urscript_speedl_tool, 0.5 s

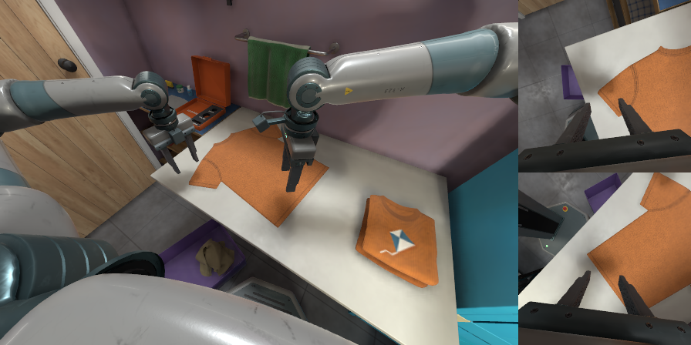R 84 393 309, 0 100 0, -8 0 100, 66. L -260 455 419, 0 100 0, 67 0 74, 65. Base. Head 18 50. Camera 569, 0 77 64, 100 0 0

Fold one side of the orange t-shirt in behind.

speedl(in_tool([0.017, -0.036, 0.075, 0.00, 0.00, 0.62]), a=5) # right
rq_move(155) # right
speedl(in_tool([0.000, -0.001, 0.029, -0.01, 0.00, 0.00]), a=5) # left
rq_move(157) # left
set_base([0.000, 0.000, 0.000])
set_head([0.00, 0.00])
